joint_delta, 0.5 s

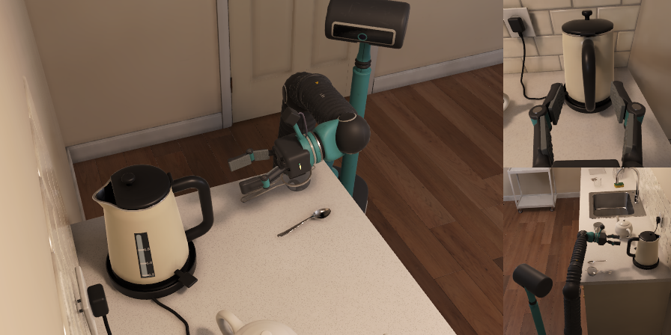R joints -34 8 68 -78 84 -106, 598 88 1097, 67 -72 -17, -73 -68 0, 58. Torso joints 136. Camera 1349 449 1824, -69 -31 -65, -40 91 -1

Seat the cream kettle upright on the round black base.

done
